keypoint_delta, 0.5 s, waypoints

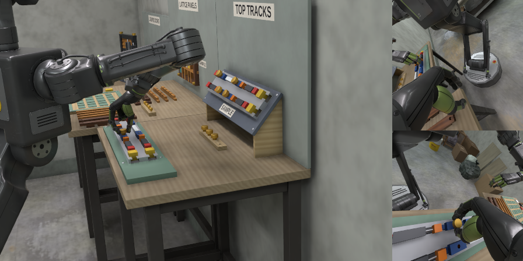R -269 453 1611, 0 100 0, -93 0 36, 13, tips 5 34 123, 24 59 124, 8 66 125, -10 41 58, -21 40 53. L -556 450 1908, 0 100 0, -20 0 98, 30, tips 15 -24 124, 24 -69 125, 6 -70 125, -10 -40 66, -21 -39 60. Base. Camera 516, -2 28 96, 100 6 0

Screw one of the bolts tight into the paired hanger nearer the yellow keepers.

R502499503484500503513500501t520527489i498495499m498485494r499502498l500501499 L500501501500499499500499499t500500500i500500500m500500500r500500500l500500500 B500500500
